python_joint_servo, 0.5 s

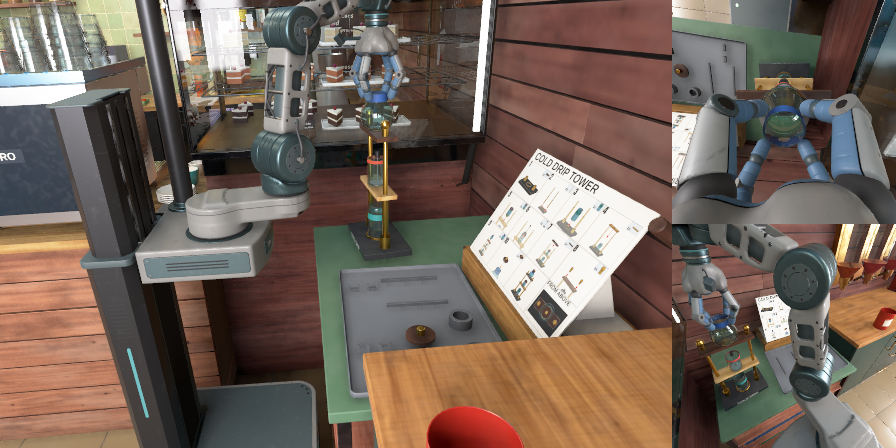R joints -7 -33 3 73 0 103 -12, 470 230 441, 0 0 -100, 61 79 0, 64, tips 0 -41 158, 41 0 158, 0 42 157, -41 0 158. Torso joints 591. Camera 300 -1021 625, 3 91 -41, 100 -6 -4
arm.servo_j([-0.125, -0.580, 0.059, 1.281, -0.003, 1.800, -0.206])
arm.gripper.move(0.064)
arm.move_thumb(0.000, -0.041, 0.158)
arm.move_index(0.041, 0.000, 0.158)
arm.move_middle(0.000, 0.042, 0.157)
arm.move_ring(-0.041, 0.000, 0.158)
torso.move(0.591)

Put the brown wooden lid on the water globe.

arm.servo_j([-0.043, -0.573, -0.048, 1.298, -0.001, 1.890, -0.297])
arm.gripper.move(0.067)
arm.move_thumb(0.000, -0.043, 0.157)
arm.move_index(0.043, 0.000, 0.158)
arm.move_middle(0.000, 0.043, 0.157)
arm.move_ring(-0.044, 0.000, 0.158)
